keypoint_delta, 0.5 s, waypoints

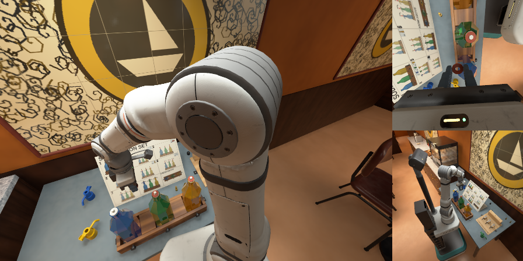R -237 513 282, 0 100 1, 43 1 -90, 26. Base. Camera 1578, 0 65 76, 100 0 0

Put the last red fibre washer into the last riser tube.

R438510432504500491496500509 B500500500
